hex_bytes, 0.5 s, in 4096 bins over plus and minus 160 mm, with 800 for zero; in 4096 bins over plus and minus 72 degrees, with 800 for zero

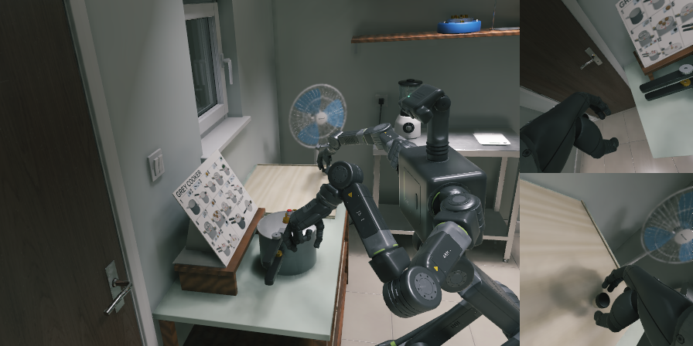R 288 866 2107, 0 100 0, -39 0 92, 45, tips 15 17 124, 23 76 125, 6 77 125, -10 40 66, -21 39 60. L 77 607 958, 0 100 -1, 100 0 4, 44, tips 15 -17 124, 24 -76 125, 6 -77 126, -10 -41 66, -21 -39 60. Base. Camera 911, -3 38 92, 100 7 0

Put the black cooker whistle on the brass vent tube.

8008048408008008008DA7FF8218068007DF8068007DA8098008008008008008008008008008008008008AD800800800800800800800800800800800800800800800800800800
